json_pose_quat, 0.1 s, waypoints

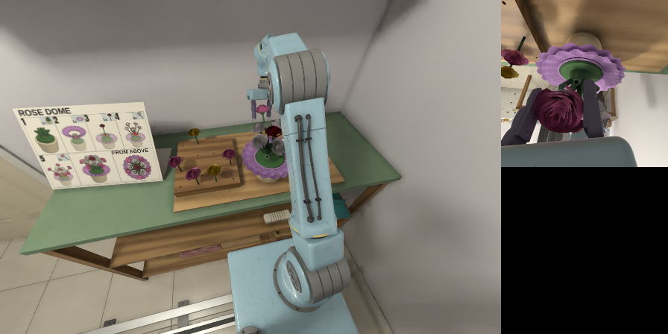R 563 -15 988, -38 7 -92, 20 -97 -15, 50. Camera 15 168 1369, 62 -13 -77, -21 -98 0
{"arm": {"position": [0.563, -0.015, 0.988], "rotation": [0.057, -0.974, -0.114, 0.187], "gripper": 0.050}}

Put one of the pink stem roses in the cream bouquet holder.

{"arm": {"position": [0.554, -0.016, 0.980], "gripper": 0.042}}
